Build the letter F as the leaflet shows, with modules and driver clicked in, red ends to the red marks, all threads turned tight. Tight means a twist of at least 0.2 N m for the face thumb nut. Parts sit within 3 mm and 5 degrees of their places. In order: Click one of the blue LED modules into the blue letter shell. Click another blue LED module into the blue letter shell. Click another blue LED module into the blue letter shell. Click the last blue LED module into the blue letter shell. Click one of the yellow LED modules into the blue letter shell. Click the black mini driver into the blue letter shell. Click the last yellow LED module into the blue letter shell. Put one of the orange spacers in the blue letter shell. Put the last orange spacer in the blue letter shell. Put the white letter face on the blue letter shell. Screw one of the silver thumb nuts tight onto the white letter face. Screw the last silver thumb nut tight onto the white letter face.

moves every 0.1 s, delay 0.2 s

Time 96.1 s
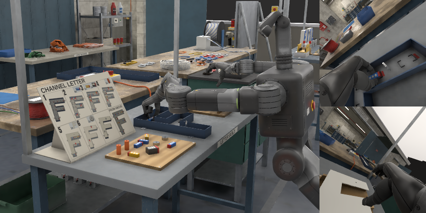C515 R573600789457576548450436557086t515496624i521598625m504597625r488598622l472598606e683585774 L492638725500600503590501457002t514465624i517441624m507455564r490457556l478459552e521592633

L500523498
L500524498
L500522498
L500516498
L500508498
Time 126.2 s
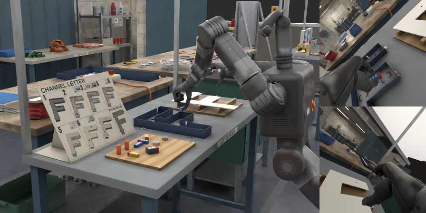C515 R573600790458577548449436558086t515496624i521598625m504597625r488598622l472598606e682585774 L529624722499600500584501446004t517467624i516442625m507455562r490457556l478458551e551530643

L500521499e485520506
L500517499e486518503
L500513499e488515501
L500507499e493509501
L501503498
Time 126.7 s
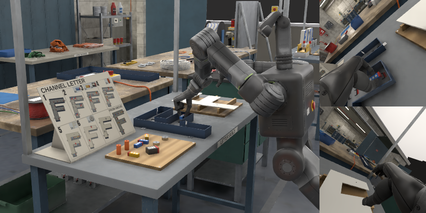C515 R573600789458577548449436558086t515496624i521598625m504597625r488598622l472598606e682585774 L529634724499600501587501451004t517467624i516442625m507455562r490457556l478458551e545539647

hold
Lt501486496
L500499499
hold
L499501499500502500500
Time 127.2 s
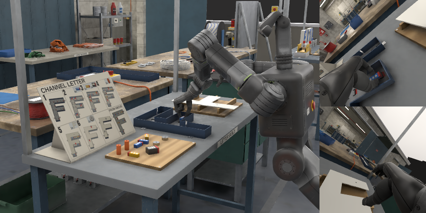C515 R573600789457577548449436558086t515496624i521598625m504597625r488598622l472598606e682585774 L529635724499600501587501451004t517467624i516442625m507455562r490457556l478458551e543541647

L499502499500504500500e491507496
L499503498e488510495
L499502498501501499500e490509496
L500501499e493507497
L499500499e493508498
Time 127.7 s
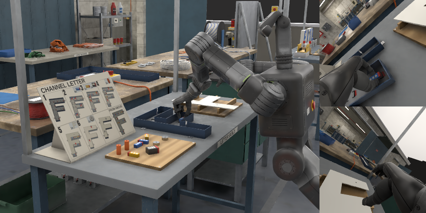C515 R573600789458577548449436557086t515496624i521598625m504597625r488598622l472598606e682585774 L529637724500600501585501448004t517467624i516442625m507455562r490457556l478458551e539544645

L500501500e494508499
Le494509500
L501500500
L502501499e495507499
L501501499e494509499
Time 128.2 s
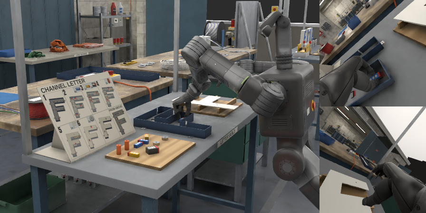C515 R573600789457577548449436557086t515496624i521598625m504597625r488598622l472598606e682585774 L529637724500600501585501448004t516468624i516442625m507455562r490457556l478458551e536547644

L500502498e494508498
Le496507500
hold
hold
L500504499e497507501
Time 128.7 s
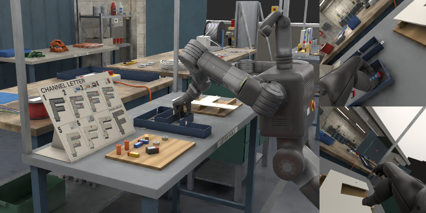C515 R573600789457577548449436557086t515496624i521598625m504597625r488598622l472598606e682585774 L529638724500600501585501448004t516468624i516442625m507455562r490457556l478458551e534550643

L500508499t502475490i504524489m500500501r500500501l501501501e495511501
L500512499t504462480i507536479m500500502e495514503
L500515498t505458476i508539475m500500501e494515502
L500518498t505459477i508540474r500499499e493518502
L500519499i509540474m500500499e494517504
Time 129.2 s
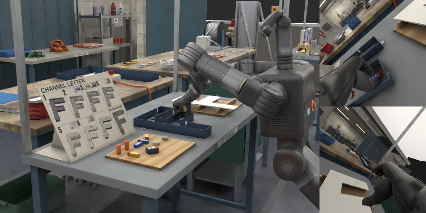C515 R573600789457576548450436557086t515496624i521598625m504597625r488598622l472598606e682585774 L529638724499600502585502448003t516467624i516443625m507455564r490458557l478459552e532553642

L500520499l500499499e496516504
L499519499
L500513499e496513502
L500506499e494512498
L500500498e494511497
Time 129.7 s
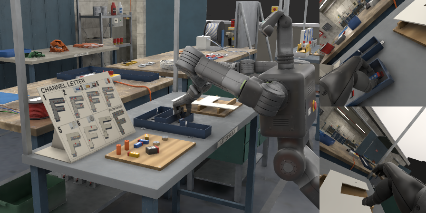C515 R574600789457576548450436557086t515496624i521598625m504597625r488598622l472598606e682585774 L529638724499600502585502448003t516467623i516443625m507455563r490457556l478458551e529557641

L500495498e495507496
L500495499
hold
hold
hold
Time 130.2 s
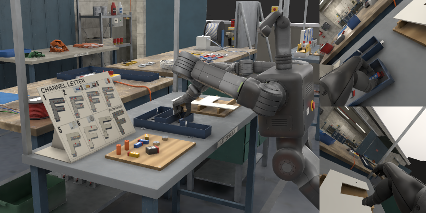C515 R573600790458577548449436558086t515496624i521598625m504597625r488598622l472598606e683585774 L529638724500600501585500448003t516467623i516443625m507455563r490457556l478458551e527560639

hold
Lt502477491i504522490
L500497499t500499500i500501500
Lt500501500i500499500
L500497499t500501500i499499500
L500497498t500500499i500499499
L501496498
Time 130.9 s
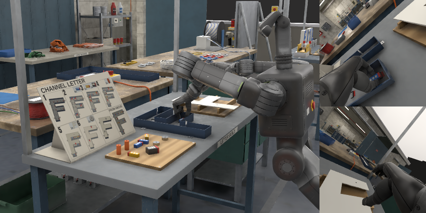C515 R573600789457577548449436557086t515496624i521598625m504597625r488598622l472598606e683585774 L529637724500600501585501448007t516470624i516441625m507455563r490457556l478458551e527560639

L501491498
L501483498t499499500m499501511r500503510l501503509
L500471497t500490498i501508498m500501510r500503509l501503508
L498463493t502480494i503519493m500500504r500501504l500501503e503480490
L490466480500501501500t500503501i499496501m500500503r500500503l500500502e498478476
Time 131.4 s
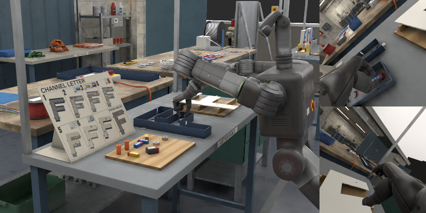C515 R573600790457577548449436558086t515496624i521598625m504597625r488598622l472598606e682585774 L529630724500600501585501448003t515467623i516442624m506457571r490460564l479461557e528556637

L482477464t499508503m500500502r500500502
L476489454500501500500i498490503
L474496451500502500500m500500501
L474499450e490498449
L475499450500501501500
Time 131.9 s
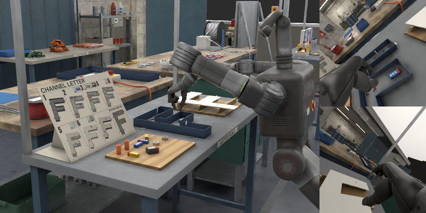C515 R573600789457577548449436557086t515496624i521598625m504597625r488598622l472598606e682585774 L519620707499600502584502446006t515468624i515439625m507456574r490460566l479461559e523550617

L475498451500501501500
L475500450500502501500
L474499451e502506445
L474500450500501500500e506507446
L475499451500501500500e508512448
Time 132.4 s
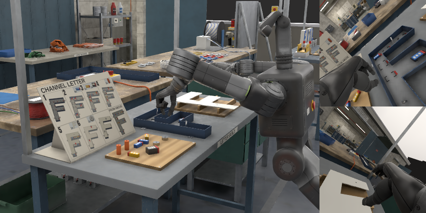C515 R573600790457577548449436557086t515496624i521598625m504597625r488598622l472598606e683585774 L507620684498600502583503444006t515469624i515438625m506456574r490460566l479461559e520552595

L475499451500501501500e511513450
L475499451500501501500e514514451
L475499451500502501500e516518454
L474500450e518520456
L474500451501501501500e520519460
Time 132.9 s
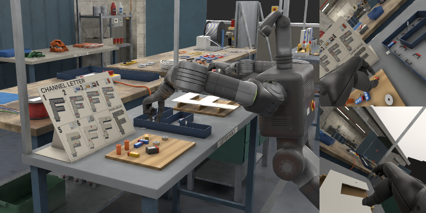C515 R573600789457577548449436557086t515496624i521598625m504597625r488598622l472598606e683585774 L494620659497600503582504442006t515469624i515438625m506456574r490460566l479461559e525558568

L475499452501501501500e520524463
L476500453e518525470
L480507461499501500500
L485512473
L492514486500501500500
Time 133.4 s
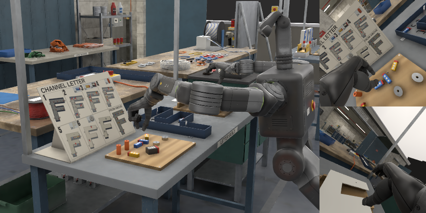C515 R573600789457576548449436557086t515496624i521598625m504597625r488598622l472598606e683585774 L480621632496600504580506441006t515469624i515438625m506456574r490460566l479461559e537571545

L497511495
L500506499
L501502500
hold
hold
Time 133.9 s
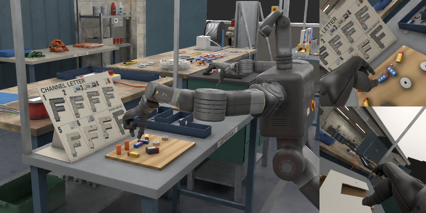C515 R573600789458577548449436557086t515496624i521598625m504597625r488598622l472598606e683585774 L478626628496600504580505440006t515469624i515438625m506456574r490460566l479461559e538574543

L501506500500497500500t500505500i500495500
L502513501500494501500
L502517501499494501500
L502516501499496500500t500501500
L501513500
L500510500
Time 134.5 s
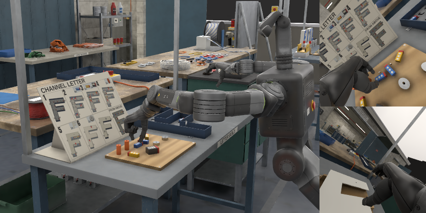C515 R573600789458577548449436557086t515496624i521598625m504597625r488598622l472598606e683585774 L478632629495600503584506445013t515473624i515434625m506456574r490460566l479461559e537575544

L500504500
hold
hold
hold
Lt500494500i500505500
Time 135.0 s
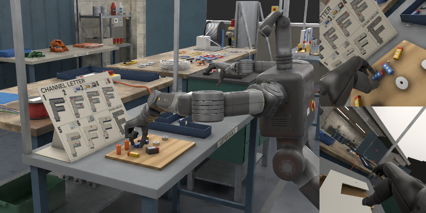C515 R573600789457577548449436557086t515496624i521598625m504597625r488598622l472598606e683585774 L478635629495600502584505446013t515473624i515434625m506456574r490460566l479461559e537575545

hold
Lt500495500i500505500
Lt500495500i500506500
Lt500495500
Lt501496499i501504499
Lt501492497i502508497m500500497r500500498l500500498
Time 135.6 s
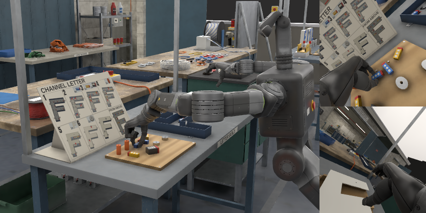C515 R573600789457577548449436557086t515496624i521598625m504597625r488598622l472598606e683585774 L478635629495600502584505446004t515467625i515439626m506456574r490460566l479461559e537575545

Lt501489495i502512495r500500497l501500497
Lt501489496m500500497r500500497
Lt501487496m500500497r500500497l501499497
L502499499i502511497m500500497r500500497
L504499497m500500497r500500497l500500498
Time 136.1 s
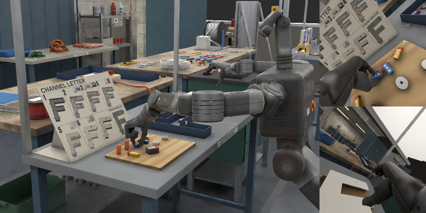C515 R573600789458577548449436557086t515496624i521598625m504597625r488598622l472598606e683585774 L478635629495600502584505446003t515467624i516441625m507456570r490460562l479460556e537575545

L506499496m500500497r500499497l500500498
L507499495
L506499497t501488497m500500497r500499497l500499498
hold
Lm500500497r500499498
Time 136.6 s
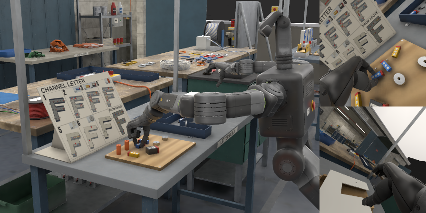C515 R573600789457577548449436557086t515496624i521598625m504597625r488598622l472598606e683585774 L481635627495600503584505446003t515466624i516440626m507456566r490459558l479460553e539576542

Lm500499498l500499499
hold
Lt501491498i501510497r500499499
Lt500497499i500503499r499500500
Lt500501500i500499500m500501501r500501500l500501501
Lt500501500i500499500
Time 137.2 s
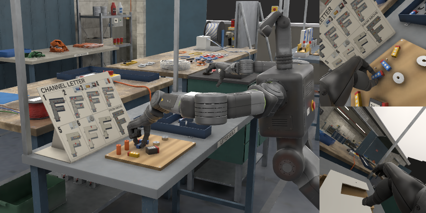C515 R573600789457577548449436557086t515496624i521598625m504597625r488598622l472598606e683585774 L481635627495600502584505446004t515466625i516440626m507455563r490458556l478458551e539576542

Lt500501500i500498500
Lt500502500i500498500
Lt500505500i499495500m500500501r500500501l501500501
Lt500504500i499496500m500502504r500500504
Li499498500m500501507r500501503l501501505
Lr500501506
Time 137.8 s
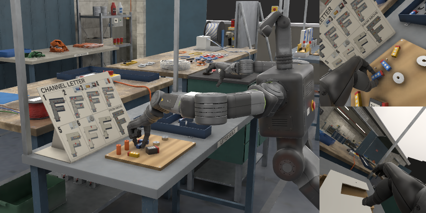C515 R573600789457577548449436557086t515496624i521598625m504597625r488598622l472598606e683585774 L481635627495600502584505446011t515471625i515435626m507456565r490459557l478459552e539576542

hold
Lm499500502r500500504l500500502
Lm499500502l500500502
L502499502m500500502r500500502
L503499504m500499502
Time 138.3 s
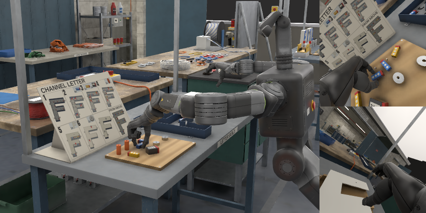C515 R573600789457577548449436557086t515496624i521598625m504597625r488598622l472598606e683585774 L481635627495600502584505446012t515472625i515433626m506457572r490460564l479460558e539576542

L504499505l500501501
L503500504
L502500503
hold
hold
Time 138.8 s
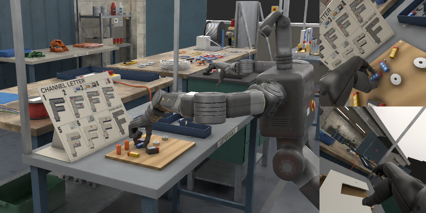C515 R573600789457577548449436557086t515496624i521598625m504597625r488598622l472598606e683585774 L482635629495600502584505446012t515472625i515433626m506457574r490460566l478461560e538576543

hold
Lt501494500i501508500
hold
Lt500494499i501508499
Lt500499499i501505499
Lt500494498i501508497
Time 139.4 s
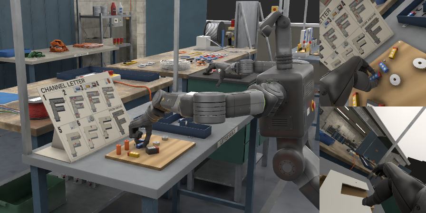C515 R573600789457577548449436557086t515496624i521598625m504597625r488598622l472598606e683585774 L483635629495600502584505446005t515468625i516439626m506457574r490460566l478461560e538576543

Lt501488497i502513496m500500497r500500497l501499498
Lt501483495i502515495
Lt502484495m500500497r500500497l501499497
Lm500500497r500500497
Lm500500497l500500498
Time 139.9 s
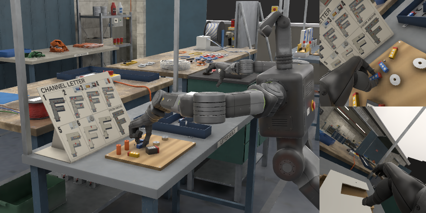C515 R573600789457577548449436557086t515496624i521598625m504597625r488598622l472598606e683585774 L483635629495600502584505446003t515467624i516442626m506456571r490460563l479460558e538576543

L500496500m500500497r500500497l500500498
L501491500
L501481501m500500497r500500497l500499498
L501468502
L501464513m500500497r499499498l500499498
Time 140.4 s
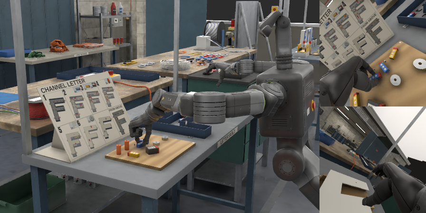C515 R573600789458577548449436557086t515496624i521598625m504597625r488598622l472598606e683585774 L483634629495600502584505446003t515467624i516442626m506456568r491460560l479460555e538576543

L503472531
L505484546500499499500e475476536
L505494552m500499498r500499499l500499498e473476544
L505498554500499499500e474479549
L505499553e477485549
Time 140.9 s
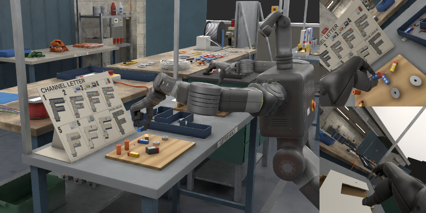C515 R573600789458577548449436557086t515496624i521598625m504597625r488598622l472598606e683585774 L484620643496600502585505447003t515467624i516442626m506456564r490459557l478459552e529566556

L506499553500499500500r500498499e480486552
L506498553500499500500
L506498554500499500500
L506499552500499499500
L506499552e494494553
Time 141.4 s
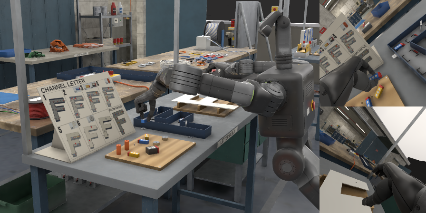C515 R573600789458577548449436557086t515496624i521598625m504597625r488598622l472598606e683585774 L487620671497600501585503448004t515467624i516442626m506455563r490457556l478458550e520559583

L505499552500499500500
L505498552500499500500
L506498552
L506499552500499500500e507503554
L505499552500499500500e511503554
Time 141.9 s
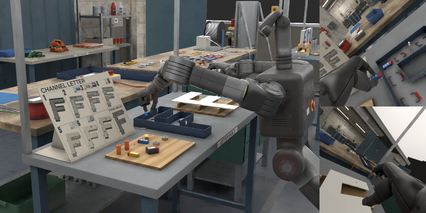C515 R573600790458577548449436558086t515496624i521598625m504597625r488598622l472598606e683585774 L489620699499600501586501450004t515467624i516442626m506455563r490457556l478458550e518559611

L505503547
L504510538
L503518524501499500500
L501523511
L500522502
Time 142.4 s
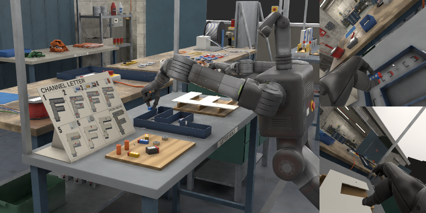C515 R573600790458577548449436558086t515496624i521598625m504597625r488598622l472598606e683585774 L492622722499600500587501450004t515467624i516442626m506455563r490457556l478458550e522562631

L500519499
L501515499
L501512499e501504503
L501507499
hold
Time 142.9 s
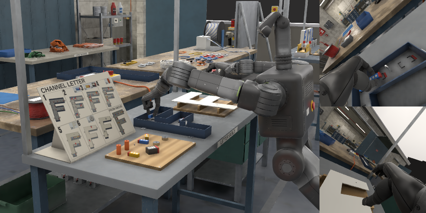C515 R573600789457577548449436557086t515496624i521598625m504597625r488598622l472598606e683585774 L492634725499600500587501451004t515467624i516442626m506455563r490457556l478458550e523569635

hold
hold
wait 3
L500498498
hold
hold
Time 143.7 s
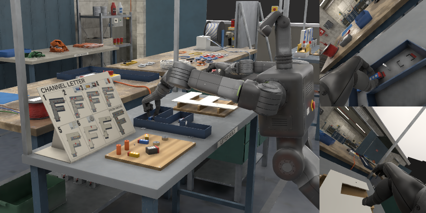C515 R573600789457577548449436558086t515496624i521598625m504597625r488598622l472598606e683585774 L492635725499600501587501451004t515467624i516442626m506455563r490457556l478458550e523569635

hold
L500501499500498500500
L500503499501497500500
L500504499501497500500
L500502498
L500501498
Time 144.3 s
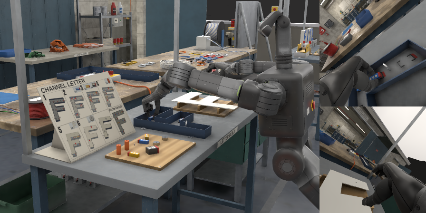C515 R573600790457577548449436558086t515496624i521598625m504597625r488598622l472598606e683585774 L492636725499600501588501453004t515467624i516442626m506455563r490457556l478458550e523570636

L499500499
L499500500
L501500501
L502500500
L502501499
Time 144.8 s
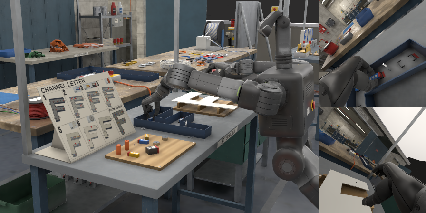C515 R573600789457577548449436558086t515496624i521598625m504597625r488598622l472598606e683585774 L491637725499600501589501454004t515467624i516442626m506455563r490457556l478458550e523570636

hold
L500501498
hold
hold
L500504499t503481493i503519492m500500501r500500501l500500501
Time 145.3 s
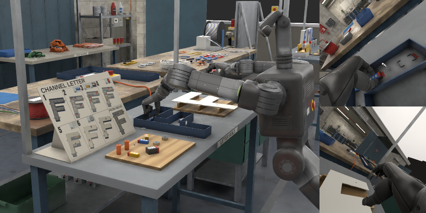C515 R573600789457577548449436557086t515496624i521598625m504597625r488598622l472598606e683585774 L491638725499600502589502454004t515467624i516442626m506455563r490457556l478458550e523570636

L501508499t505468486i506531484r500501501l501501502
L501512499t507457476i509540474l501501501
L501516499
L501519499t506458476i509540473r499499499
L500521499m500500499l500499499
L500522499
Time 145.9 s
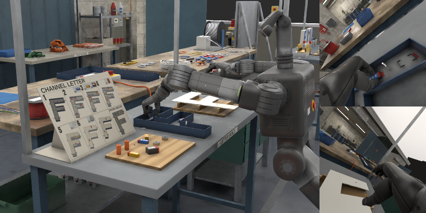C515 R573600789457576548450435557086t515496624i521598625m504597625r488598622l472598606e682585774 L491638725498600502589502454003t515466624i516443625m507455563r490458557l479459552e523571636

L500520499
L500514499
L500507499
L500500499e501495501
L500495499
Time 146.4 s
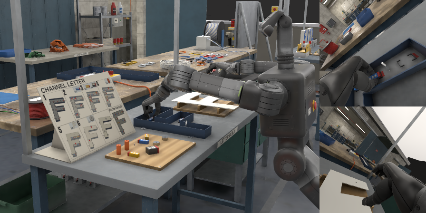C515 R573600789457577548449436557086t515496624i521598625m504597625r488598622l472598606e682585774 L492638725499600502589502455002t514466623i516442625m507455563r489457556l478458551e523572636

L500494499
hold
hold
hold
hold
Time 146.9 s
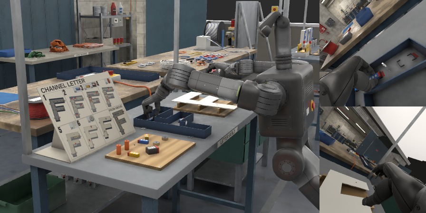C515 R573600790458577548449436558086t515496624i521598625m504597625r488598622l472598606e683585774 L491638725499600501589501454002t515466623i516442625m507455563r489457556l478458551e523570636

L500496499t503477491i504523490
Lt500499500i500501500
Lt500501500i500499500
Lt500501499i499499499
L501497499t500500499i500499499
L501497499
L501491499m500502512r501503510l501503509
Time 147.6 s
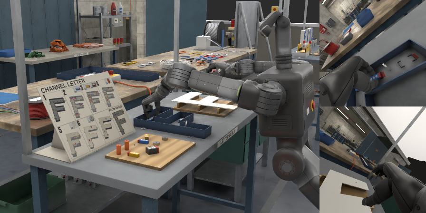C515 R573600790457577548449436558086t515496624i521598625m504597625r488598622l472598606e683585774 L491637725499600502589501454006t515469624i516440625m507455562r489457556l478458551e523570636

L501484498t501493499i500506499m500502510r501503509l501503508
L500471497t502484496i502515495m500500505r500501504l501501504
L500462493500497500500t503476491i504522490m500500497r500500497l500500498
L499465478500488500500t499507502i498491502m500500502r500500502l500500502e501476488
L498477461500479500500m500500502r500500502l500500502e499476481
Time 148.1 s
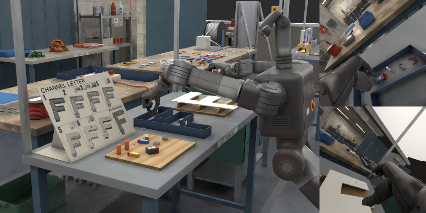C515 R573600790458577548449436558086t515496624i521598625m504597625r488598622l472598606e683585774 L491626725499600502590502456000t516459621i517449622m507457570r490459563l479460557e523565634

L496488449500473500500r500500502l500500502e498479476
L495495445500470501500m499500502r500500502l500500501
L495500443499469501500i500499501
L495500443499468500500m500500501r500500501
L496500444499468500500e498493480
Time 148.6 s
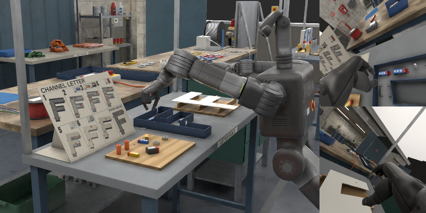C515 R573600789457577548449436557086t515496624i521598625m504597625r488598622l472598606e683585774 L489620701497600501600503500006t515468624i515438625m506457574r490460566l479461560e522555622

L496500444499469501500e498494480
L496500444499469501500e498495478
L495500443499468500500e497499477
L495501443499468500500e497501477
L495501443499468500500e497503476
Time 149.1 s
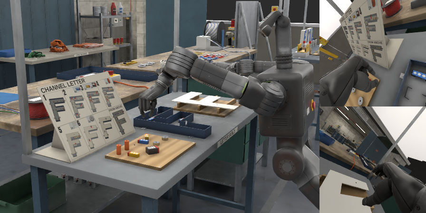C515 R573600789457577548449436557086t515496624i521598625m504597625r488598622l472598606e683585774 L487620672496600499584504553006t515469624i516438626m506457574r490460566l479461560e520553610

L495500444499469500500e498502476
L495502445499469500500e498505474
L496506455499475500500e498506480
L498513467499482499500e498507487
L499514482499490500500e498506495
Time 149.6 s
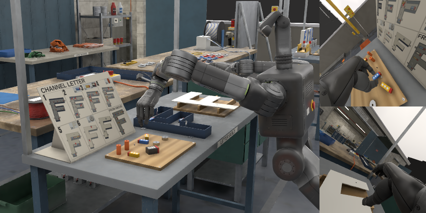C515 R573600789457577548449436558086t515496624i521598625m504597625r488598622l472598606e683585774 L485620647497600497549504587006t515469624i516438626m506457574r490460566l479461560e519553599

L500512492499496500500e498506498
L500507497
hold
L501499499
hold
